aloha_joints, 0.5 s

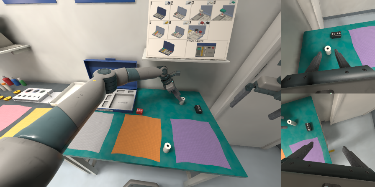R joints 106 78 -86 121 -86 102 -113, 478 -472 209, 15 -7 -99, -42 -91 0, 128. L joints 87 1 -95 61 114 -50 -40, 698 -227 71, 0 -64 -77, -100 0 0, 56. Torso joints 598. Base. Head 6 40. Camera 140 6 553, 76 8 -65, 11 -99 0
[1.519, 0.016, -1.665, 1.061, 1.996, -0.879, -0.697, 0.44, 1.856, 1.370, -1.497, 2.109, -1.501, 1.780, -1.971, 1.00, 0.598, 0.000, 0.000, 0.000, 0.106, 0.699]

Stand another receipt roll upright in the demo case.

[1.455, -0.046, -1.661, 0.974, 1.970, -0.863, -0.735, 0.44, 1.856, 1.369, -1.496, 2.110, -1.501, 1.781, -1.970, 1.00, 0.599, 0.000, 0.000, 0.000, 0.105, 0.697]
